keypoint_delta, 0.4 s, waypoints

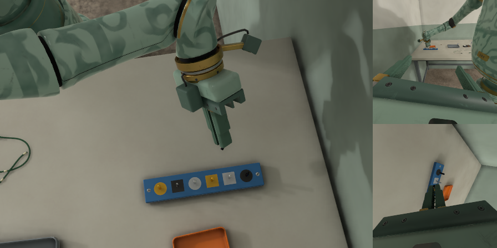R 45 589 175, 26 74 -62, 56 -64 -53, 4. L -200 424 829, 20 8 -98, -95 25 -17, 110. Camera 658, -2 95 32, 100 2 0

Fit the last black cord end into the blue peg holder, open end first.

R449496473542483500508490496 L500500500500500500500499500
